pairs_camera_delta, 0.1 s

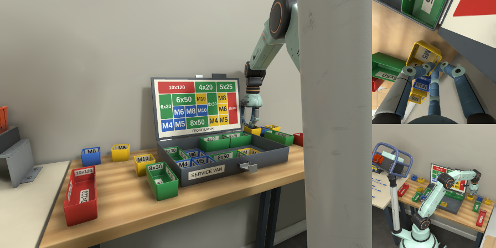R 299 7 856, 0 97 22, -33 -21 92, 0, tips 0 -8 147, 6 5 146, -5 5 146. Base. Camera 268, 0 -97 -23

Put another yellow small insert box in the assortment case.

position x=+2 y=-34 z=-11 grip=+21 thumb thumb_x=+0 thumb_y=+22 thumb_z=-15 index index_x=-23 index_y=-16 index_z=-20 middle middle_x=+23 middle_y=-16 middle_z=-20 | base forward=+0 left=+0 turn_left=+0.0
